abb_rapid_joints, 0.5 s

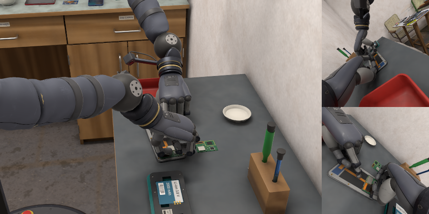R joints 30 40 -72 92 11 -40 54, 491 -151 882, 4 1 -100, 95 32 4, 7, tips 17 31 106, 18 63 108, 6 43 74, -10 40 66, -21 39 60. L joints 45 20 -93 61 -35 24 76, 466 -38 867, 5 -35 -93, -14 92 -36, 0, tips 32 -78 95, 29 -111 121, 5 -41 64, -10 -38 59, -22 -37 55. Torso joints 921. Base. Camera 509 -868 1489, -6 83 -56, 100 7 -1
T_ROB_R: MoveAbsJ [29.9,40.0,-71.6,92.0,10.7,-40.4,54.1], vmax, fine, tool0;
T_ROB_R: g_MoveTo 6.9;
T_ROB_R: Set_thumb [17.5,31.3,105.8];
T_ROB_R: Set_index [17.7,63.0,107.9];
T_ROB_R: Set_middle [6.0,43.5,73.9];
T_ROB_R: Set_ring [-9.7,40.5,66.0];
T_ROB_R: Set_little [-21.4,39.1,59.6];
T_ROB_L: MoveAbsJ [44.9,20.0,-93.1,61.3,-35.1,23.6,76.5], vmax, fine, tool0;
T_ROB_L: g_MoveTo 0.0;
T_ROB_L: Set_thumb [32.5,-78.0,94.5];
T_ROB_L: Set_index [28.8,-111.5,120.6];
T_ROB_L: Set_middle [5.2,-40.5,63.8];
T_ROB_L: Set_ring [-9.8,-37.7,58.8];
T_ROB_L: Set_little [-22.1,-37.3,54.9];
Set_torso [920.5];
Set_base [0.0,0.0,0.0];

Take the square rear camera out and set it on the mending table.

T_ROB_R: MoveAbsJ [29.9,39.8,-71.6,91.7,10.8,-40.2,54.1], vmax, fine, tool0;
T_ROB_R: g_MoveTo 0.4;
T_ROB_R: Set_thumb [17.4,34.0,105.8];
T_ROB_R: Set_index [18.5,54.2,108.1];
T_ROB_R: Set_middle [6.0,43.4,74.0];
T_ROB_R: Set_ring [-9.9,40.5,65.8];
T_ROB_R: Set_little [-20.8,39.3,59.4];
T_ROB_L: MoveAbsJ [45.4,19.6,-94.2,61.0,-35.5,23.0,77.3], vmax, fine, tool0;
T_ROB_L: Set_thumb [32.4,-77.9,94.5];
T_ROB_L: Set_index [28.0,-103.1,123.9];
T_ROB_L: Set_middle [5.2,-40.5,63.7];
T_ROB_L: Set_ring [-9.9,-37.7,59.6];
T_ROB_L: Set_little [-22.0,-37.4,54.9];
Set_base [0.2,-0.1,0.0];
